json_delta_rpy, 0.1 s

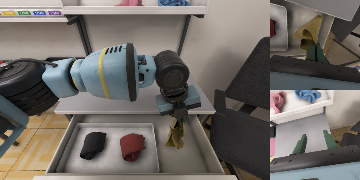R 690 -230 574, 71 0 -71, 0 -100 0, 50. L 460 -158 196, -1 -39 -92, 0 -92 39, 4. Base. Head 0 42. Camera 242 0 522, 74 0 -67, 0 -100 0

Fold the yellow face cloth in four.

{"left": {"position": {"x": 1.2, "y": 2.4, "z": 18.3}, "grip": 0.06}}
